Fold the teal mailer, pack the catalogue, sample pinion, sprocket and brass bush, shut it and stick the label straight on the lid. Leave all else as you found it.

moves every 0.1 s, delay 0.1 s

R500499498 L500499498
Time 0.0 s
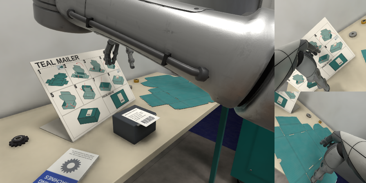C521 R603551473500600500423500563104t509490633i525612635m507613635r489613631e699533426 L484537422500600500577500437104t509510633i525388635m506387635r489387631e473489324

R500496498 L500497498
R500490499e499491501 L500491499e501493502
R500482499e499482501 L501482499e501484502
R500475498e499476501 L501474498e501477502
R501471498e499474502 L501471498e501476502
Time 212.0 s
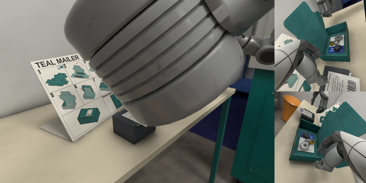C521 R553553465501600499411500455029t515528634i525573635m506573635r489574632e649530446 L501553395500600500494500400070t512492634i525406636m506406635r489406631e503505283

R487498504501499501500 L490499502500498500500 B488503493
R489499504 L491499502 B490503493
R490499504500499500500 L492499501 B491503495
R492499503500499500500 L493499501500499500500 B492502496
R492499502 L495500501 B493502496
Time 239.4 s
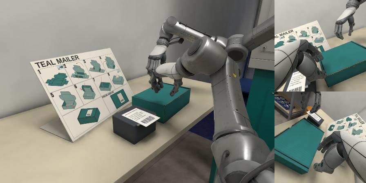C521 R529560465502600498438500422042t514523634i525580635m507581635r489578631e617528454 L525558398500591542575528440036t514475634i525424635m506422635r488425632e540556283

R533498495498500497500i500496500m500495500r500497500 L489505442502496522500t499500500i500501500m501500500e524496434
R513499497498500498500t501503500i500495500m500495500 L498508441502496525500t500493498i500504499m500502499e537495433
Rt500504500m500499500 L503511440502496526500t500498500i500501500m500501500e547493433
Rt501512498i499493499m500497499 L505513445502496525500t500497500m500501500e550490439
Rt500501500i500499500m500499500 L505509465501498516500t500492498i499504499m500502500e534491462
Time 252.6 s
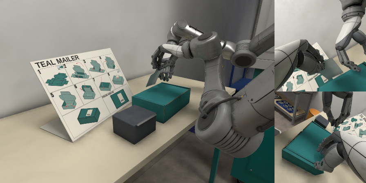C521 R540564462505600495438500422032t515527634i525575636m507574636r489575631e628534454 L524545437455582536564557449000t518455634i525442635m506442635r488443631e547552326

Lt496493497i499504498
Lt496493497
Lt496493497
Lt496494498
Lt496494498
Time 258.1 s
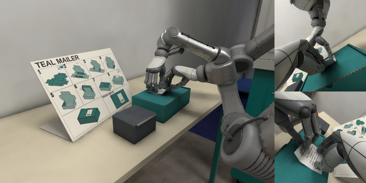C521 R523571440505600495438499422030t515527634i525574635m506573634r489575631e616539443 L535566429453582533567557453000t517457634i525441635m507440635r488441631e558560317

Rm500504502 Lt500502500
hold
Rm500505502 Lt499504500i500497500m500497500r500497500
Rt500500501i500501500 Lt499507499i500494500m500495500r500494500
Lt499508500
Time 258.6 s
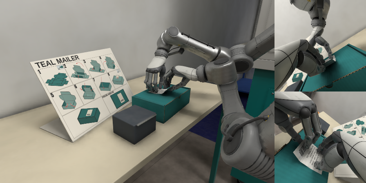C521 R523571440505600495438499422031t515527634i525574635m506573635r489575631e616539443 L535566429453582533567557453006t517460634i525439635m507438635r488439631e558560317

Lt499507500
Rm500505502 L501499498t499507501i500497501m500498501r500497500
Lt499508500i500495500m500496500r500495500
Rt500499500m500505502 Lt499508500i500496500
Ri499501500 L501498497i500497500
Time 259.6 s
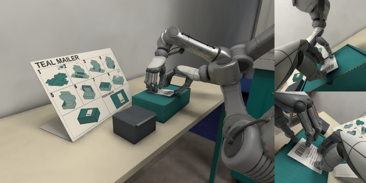C521 R523571440505600495438499422031t515527635i524575635m506574635r489575631e616539443 L538565427454582534566557452031t514475634i525427635m507427635r488427631e557560314

L474487470499502499500
L465485468499502499500i500497500r500497500e475496470
L461484469t500502499i500497500m500498500r500497500e472493470
R505500496t500500501m501507503 L458484474500501500500t500502500e471490474
R513494489 L457485480e472488478
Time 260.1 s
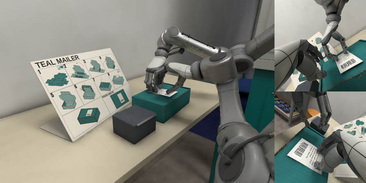C521 R523571440504600495438499422031t515526634i525574635m506574635r489575631e616539443 L525559412456583535565556448037t514475634i525423635m507423635r488422631e548560300

R522492482 L455485485501500501500e472487482
R529494477m500500499 L454484487e473486485
R528501479m500495498 L464487491501500502500e479488489
R520509485m499495498 L482492495
R511510492
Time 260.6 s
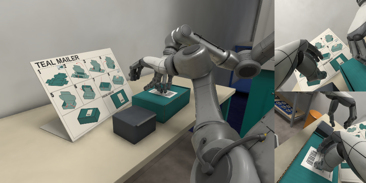C521 R533569432505600496437500422034t515526635i525574635m507578637r489575631e625545441 L502552405456582536564557448040t514477634i525421635m507422635r488421631e534553291

R504506497
R498503502
R492502508m501500500
R486502512
R483502514m500501501e482491502
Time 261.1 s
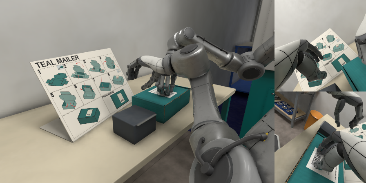C521 R534571431505600496438499422031t515527634i525574635m506574635r489575631e626546440 L501551404455582536564557448040t514477634i525421635m507422635r488421631e534553290

R484502514
R484502514
R484502514t500499500
R484502514m500503502
R487502512
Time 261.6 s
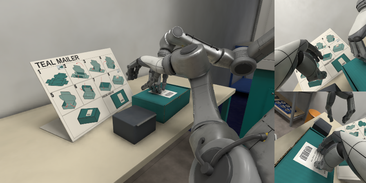C521 R526571437505600495438500422030t515528634i525574635m507573634r489575631e618541442 L501551405455582536564557448040t514477634i525421635m507422635r488421631e534553290

Rt500498500m500504502
Rm499504502
Rm499505502
hold
hold
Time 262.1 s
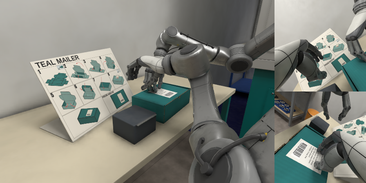C521 R522571440505600495438499422031t515527634i525574635m506573635r489575631e615538443 L501551405455582536564557448040t514477634i525421635m507422635r488421631e534553290

Rm500505503 L500500500
L500501501
Rm500506503
hold
Rt500501500
hold
R501501501m500507503
R503491503
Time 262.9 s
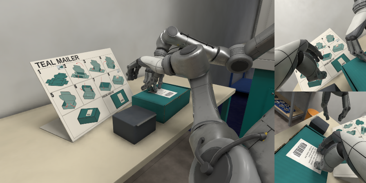C521 R522571440505600495438499422031t515527634i525574635m506573635r489575631e615538443 L501552405455582536564557448040t514477634i525421635m507422635r488421631e534553290

R507479506t500498500i500502500m499509502r500502500
R519472516m500503500
R532473526m500497498
R539475532t499497500i500503500m501498498r500503500
R540476534i500502500m500498498r500502500
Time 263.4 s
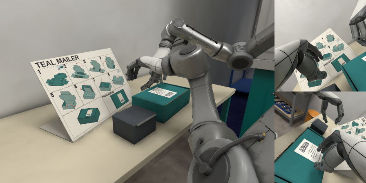C521 R531560448505600496438500422036t514525634i525576635m506579636r489577631e620536449 L501552405455582536564557448040t514477634i525421635m507422635r488421631e534553290

R539476534t499496500i500504500m500502499r500504500e531482529
R536479531m500502500e532478531
R524485520e521483521
hold
R501498500
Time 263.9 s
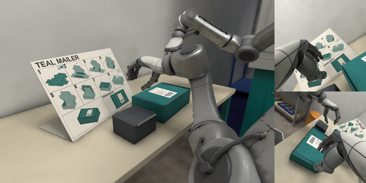C521 R547551463505600496438500422043t514521634i525581635m507581635r489581631e635530461 L501552405455582536564557448040t514477634i525421635m507422635r488421631e534553290

hold
R501498499500501500500t500498500i500501500m500501500r500501500 L500499498t500501500i500499500m500498500r500498500
R504497499501505500500t499495500i500504500m500505500r500504500 L501497494500502499500t499504500i500496500m500495500r500496500
R508496500501510500500t500499500i500501500m500501500r500501500 L502495489498504498500t500501500i500499500m500498500r500499500
R509495499501512501500t499497500i500504500m500504500r500504500 L502493486498505498500t499504500i500496500m499496500r500497500
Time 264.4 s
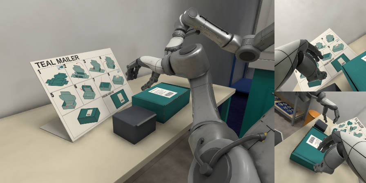C521 R548551463505600496434500425048t513518634i525583635m507583635r489583631e636529461 L501551404457582536563557447044t514479634i525419635m507419635r488418631e534553289

R510495499501512501500t500499500i500501500m500501500r500501500 L502493485498505498500t500501500i500499500m499499500r500499500
R509495500501512501500t499495500i500505500m500505500r500505500 L501494485497505497500t499505500i500495500m500496500r500495500
R509495500501512501500t500499500i500501500m500501500r500501500 L501494486497505497500t500501500i500499500m500499500r500499500
R509495500501512501500t499496500i500504500m500503500r500504500 L501494487498505497500t499504500i500496500m500496500r500496500
R509495499502512501500t500499500i500501500m500501500r500501500 L501494486498506498500t500501500i500499500m500499500r500499500
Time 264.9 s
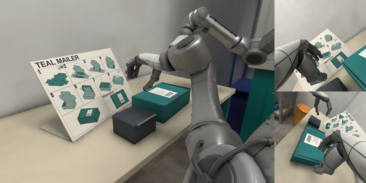C521 R552548463503600497419500441055t513515634i525586635m507587635r489587631e645533460 L502548397464586536560551439051t513483634i525416635m506415635r488415631e529549282

R509495499502512501500t499496500i500504500m500504500r500504500 L501493486497506498500t499504499i500496500m500496500r500496500
R509495499501512501500t500499500i500501500m500501500r500501500 L501493486497505498500t500501499i500499500m500499500r500499500
R510496500501512501500t499496500i500504500m500504500r500504500 L502494487498505497500t499504500i500496500m500496500r500496500
R510496500501512500500t500499500i500501500m500501500r500501500 L502494486498505497500t500501500i500499500m500499500r500499500
R510495500501512500500t499496500i500504500m500504500r500504500 L501494486497505497500t499505500i500496500m500496500r501496500
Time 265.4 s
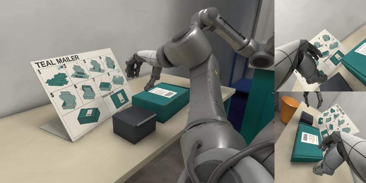C521 R557546464500600499408500460062t512512634i525590635m507590635r489591631e652536458 L503546391471589535556546431059t513487634i525412635m506411635r488411631e524544273

R508495500501512501500t499493500i500506500m500507500r500506500 L501494487497505498500t499506500i500493500m500494500r501493500e487483486
R505497499501508501500t498490500i500510500m500510500r500510500 L501496492t498510500i500490500m500490500r500490500e490488491
Rt498489500i500511500m500511500r500511500 Lt498511500i500489500m500489500r500489500e495495496
R501500499t498489500i500511500m500511500r500511500 L501499499t498511500i500489500m500489500r500489500
Rt499492500i500508500m500508500r500508500 Lt498510500i499490500m500490500r500490500
